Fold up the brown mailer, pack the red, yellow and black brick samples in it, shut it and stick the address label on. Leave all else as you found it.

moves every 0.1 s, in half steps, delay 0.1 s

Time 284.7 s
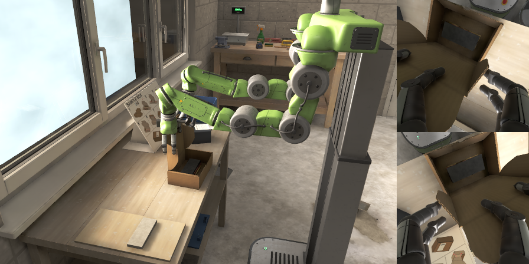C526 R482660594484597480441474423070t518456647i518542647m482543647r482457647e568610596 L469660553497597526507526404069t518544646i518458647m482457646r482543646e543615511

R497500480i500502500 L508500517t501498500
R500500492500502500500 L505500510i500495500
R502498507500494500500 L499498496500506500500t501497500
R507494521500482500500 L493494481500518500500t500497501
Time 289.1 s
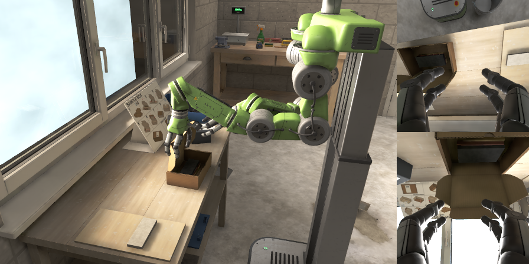C526 R507651578419553524472500404070t519458647i518543647m482545647r482457647e625636597 L480650525494599511458507410070t518543646i518457647m482457646r482543646e554615503

hold
R504498499 L504496499
R504498499 L506496500
R504498499 L504498499
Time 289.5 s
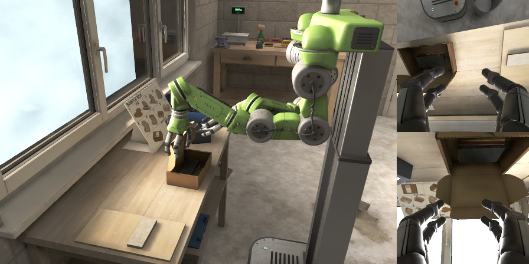C526 R507651578419553524472500404070t519458647i518543647m482544647r482457647e625636597 L480650526494599511458507410070t518543646i518457647m482457646r482543646e554615503

hold
R502498501
hold
R486490513489502487500 L494490513502494499500
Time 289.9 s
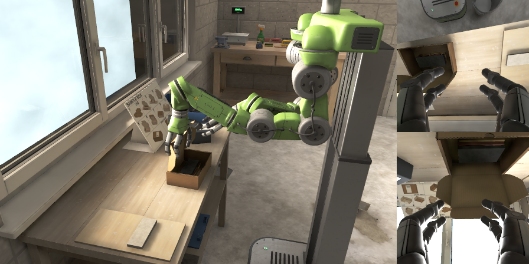C526 R507651578419553524472500404070t519458647i518543647m482544647r482457647e625636597 L481650526494599511458507410070t518543646i518457647m482457646r482543646e555615503

R460472532471506463500 L481474536507482496500
R441458547458508444500 L471464552510474493500
R436454550456506442500 L468464553512474493500
R441456547458504444500e340428498 L471466552512476493500e481482509
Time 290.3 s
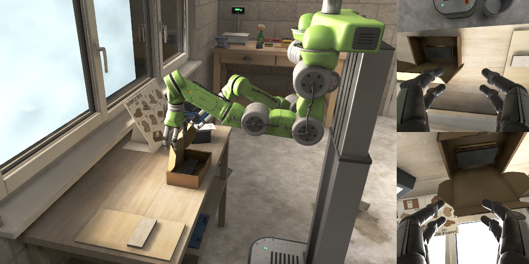C526 R499646585438577513466488407070t519458647i518543647m482544647r482457647e610631590 L476645533496599515471514405070t518543646i518457647m482457646r482543646e550610505

R448458543460504449500 L476466549510478495500
R452460543464504452500e358418532 L479466546510478495500e480484511
R457476542467506457500 L478480540509478496500
R461510541473512469500 L476514526511476499500
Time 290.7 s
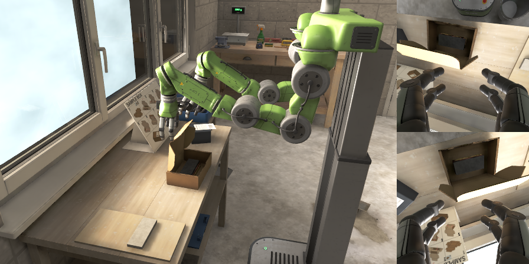C526 R487639594470595490456477413070t519458647i518543647m482544647r482457647e579615593 L470638544497597522488522403070t518543646i518457647m482457646r482543646e542604509

R471546535480518484500 L476548512510474501500e497526497
R485576525488518497500e485510515 L482576497509478505500e511546491
R494586513496514505500 L490586491507484506500
R503582503502508509500 L500580494504492507500
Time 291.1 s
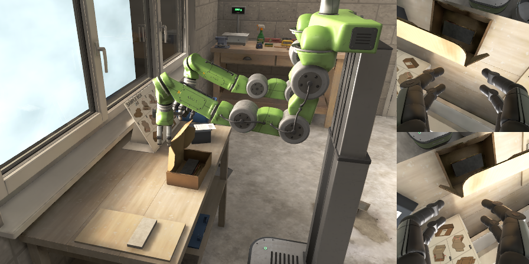C526 R482650601479596480444472422070t519458647i518543647m482544647r482457647e568609599 L465650546493596527504528404070t518543646i518457647m482457646r482543646e541609509

R508568494502508509500 L509566498503494505500
R515544484498520506500 L518540501505480504500
R519520478495532505500 L526518505506466502500
R518506474495534505500 L531506509506466502500
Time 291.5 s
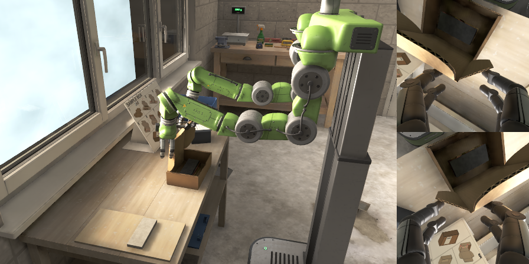C526 R483661599473595483436469429070t519458647i518543647m482544647r482457647e574617598 L467661546487595529514531406070t518543646i518457647m482457646r482543646e546618507

R516504471497530503500 L529502515506472502500
R511502470498522501500t499500500 L524502519504478499500t501499501
R506502473497514503500 L520502518504486501500
R508504479498504508500 L519504512505496505500
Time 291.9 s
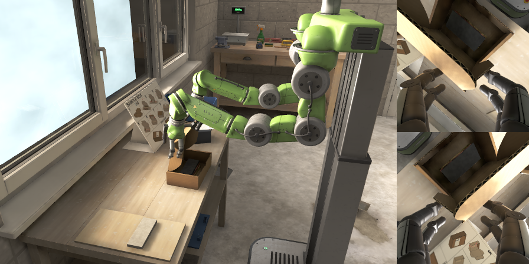C526 R486662594468594486425466444071t518456647i518543647m482544647r482457647e580620594 L472662549481594529532534412071t518544647i518457647m482457646r482543646e554621506

R518508488501496511500 L524508503505504510500
R526512489504494516500t501502500 L528514496506506514500
R531518488505494518500t501503500 L531520492506506516500
R532524488505494520500 L533522493507506519500t500498500
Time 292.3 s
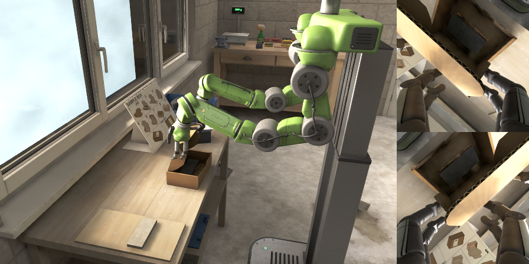C526 R489664591460591487429460442072t518456647i518543647m482544647r482457647e588623593 L476664550474591533527540412071t519544647i518457647m482457646r482543646e562625504

R530526490505494520500 L531524492507506521500
R527530491507496521500 L527528493507504521500
R526530491507496521500i500499500 L524530495507504521500t500498499
R523534492507496521500 L524532495507504521500i500501500
